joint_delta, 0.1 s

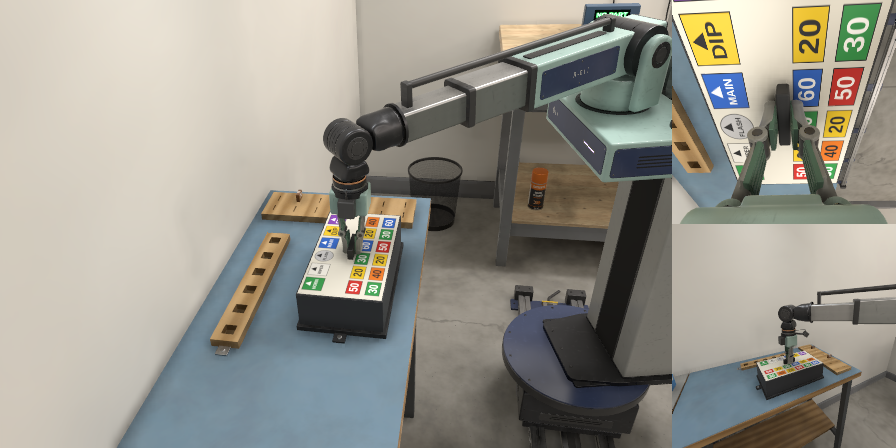R joints -26 87 123 123 0 -87 -50, 684 311 924, 1 0 -100, -97 24 -1, 11. Torso joints 701. Base. Camera 709 1254 1588, 0 -84 -54, -100 3 -6

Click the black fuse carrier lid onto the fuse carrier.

R500499501501500501500514
